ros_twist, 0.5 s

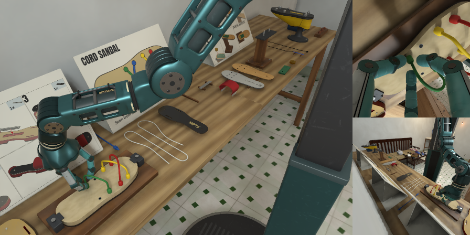R 408 291 71, -25 -16 -95, -91 -29 29, 20, tips 0 -18 152, 16 9 152, -16 9 152. Base. Camera -73 564 669, 42 -67 -62, -85 -52 -1

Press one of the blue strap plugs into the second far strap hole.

twist: {linear: {x: -0.011, y: 0.010, z: 0.011}, angular: {x: 0.00, y: 0.00, z: 0.00}}
gripper: {position: 0.020}
thumb: {thumb_x: 0.000, thumb_y: 0.000, thumb_z: 0.000}
index: {index_x: 0.000, index_y: 0.000, index_z: 0.000}
middle: {middle_x: 0.000, middle_y: 0.000, middle_z: 0.000}
cmd_vel: {linear: {x: 0.000, y: 0.000}, angular: {z: 0.000}}
